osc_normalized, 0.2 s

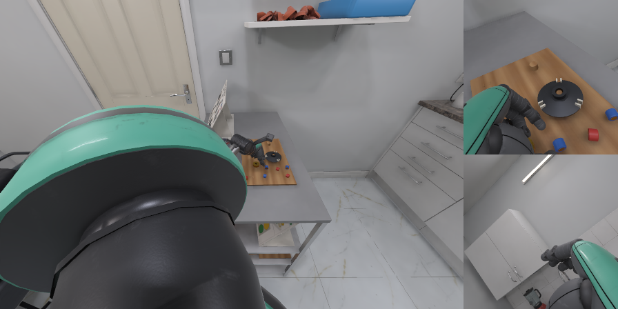R 511 -246 642, 82 57 4, 51 -76 40, 96, tips 15 -12 123, 21 106 124, 4 106 125, -13 107 122, -28 104 102. L 422 502 61, 35 -26 -90, -59 -81 1, 17, tips 15 -24 125, 15 -68 126, 6 -44 74, -10 -40 66, -22 -40 59. Base. Head 63 40. Camera 53 76 569, 33 69 -65, 89 -45 -3

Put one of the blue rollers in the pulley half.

[0.000, 0.000, 0.000, 0.000, 0.000, 0.000, -1.00, 0.000, 0.000, 0.000, 0.000, 0.000, 0.000, 0.000, 0.000, 0.000, 0.000, 0.000, 0.000, 0.000, 0.000, 0.000, 0.000, 0.000, 0.000, 0.000, 0.000, 0.000, 0.84, 0.003, -0.037, -0.012, 0.004, 0.039, -0.012, 0.000, 0.000, -0.007, 0.000, 0.000, 0.000, 0.000, 0.000, 0.000, 0.000, 0.000, 0.000, 0.000, 0.000]
